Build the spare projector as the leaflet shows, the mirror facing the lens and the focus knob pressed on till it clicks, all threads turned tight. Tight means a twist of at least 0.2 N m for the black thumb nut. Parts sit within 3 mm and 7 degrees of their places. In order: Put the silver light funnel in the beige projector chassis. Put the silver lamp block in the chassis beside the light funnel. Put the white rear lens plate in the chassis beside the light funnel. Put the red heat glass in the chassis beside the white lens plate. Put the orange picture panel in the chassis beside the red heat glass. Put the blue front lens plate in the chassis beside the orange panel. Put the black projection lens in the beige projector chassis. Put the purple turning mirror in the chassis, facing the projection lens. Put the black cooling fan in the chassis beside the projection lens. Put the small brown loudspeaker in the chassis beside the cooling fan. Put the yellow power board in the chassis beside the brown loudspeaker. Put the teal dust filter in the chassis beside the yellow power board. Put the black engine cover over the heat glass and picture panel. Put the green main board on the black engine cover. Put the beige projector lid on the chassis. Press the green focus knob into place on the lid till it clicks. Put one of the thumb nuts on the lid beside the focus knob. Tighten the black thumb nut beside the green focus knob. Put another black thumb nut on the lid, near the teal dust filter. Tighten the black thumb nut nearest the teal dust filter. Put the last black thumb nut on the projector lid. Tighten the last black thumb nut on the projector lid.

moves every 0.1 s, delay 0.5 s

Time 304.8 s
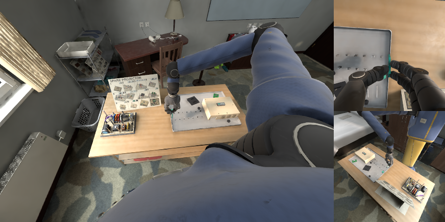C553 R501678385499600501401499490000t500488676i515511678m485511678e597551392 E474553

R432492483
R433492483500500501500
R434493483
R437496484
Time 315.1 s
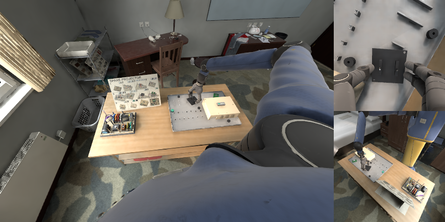C553 R565705443491600499453496588079t500449677i515550679m485550678e633562371 E474553

hold
hold
Rt500505500i500495500m500495500
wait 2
Rt500505500i500495500m500495500
Rt500505500i500495500m500495500
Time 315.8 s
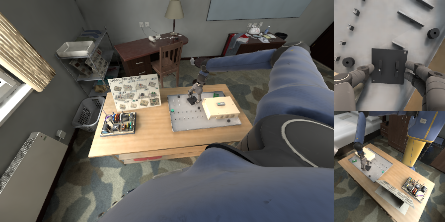C553 R565705443491600499453496588080t500448677i515551678m485551678e633562372 E474553

Rt500505500i500500501m500495500
Rt500505500m500500501
Rt500505500i500501500m500501500
Rt500505500
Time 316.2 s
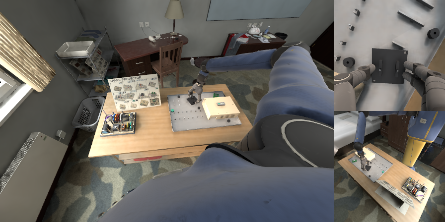C553 R565705443491600499453496588073t500451677i515547678m485547678e633562372 E474553

Rt500503499i500497499m500497499
Rt500509498i500492499m500492499
Rt500514497i500487499m500487499
R499495499t500516497
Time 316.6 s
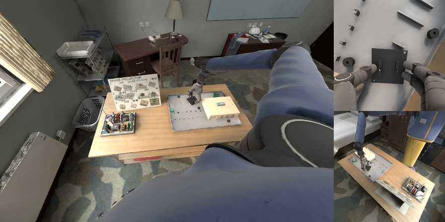C553 R566705443491600500453496588068t500455677i515546678m485546678e633562371 E474553

R499489499e500496500
R499475499i500487498m500487498e504490497
R500459499e507485496
R495446497e508481495
R487440494500498500500
R470447490500494499500
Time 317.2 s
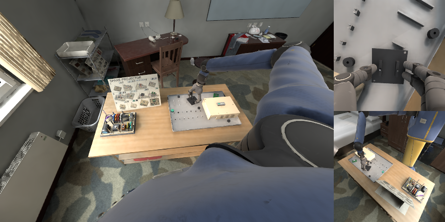C553 R565704443491600500453496588068t500456677i515546678m485546678e633561371 E474553

R453466484500491499500
R439483480500488499500
R434494478500487498500e464496527
R433497478500487498500e461496527
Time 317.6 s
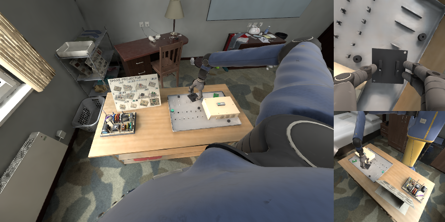C553 R564688442491600500453495588068t500456677i515546678m485546678e638554368 E474553

R434496477501488499500e460497526
R435496476501488499500
R434495477501487500500
R434499477500487500500e452502524
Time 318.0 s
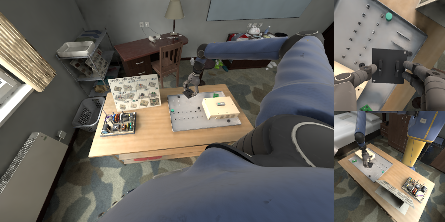C553 R544676436492600500441495581068t500456677i515546678m485546678e629552375 E474553

R435497478500487500500e450499523
R435497477501487499500e447501521
R435498477501488499500e445503520
R435498477501488499500e443503518
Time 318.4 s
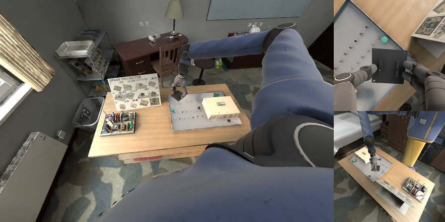C553 R521674429494600500429495571068t500456677i515546678m485546678e617550383 E474553

R435496478500487500500e441500515
R435497477500487500500e440501513
R434497477501488500500e438502510
R435498477501488499500e436503507
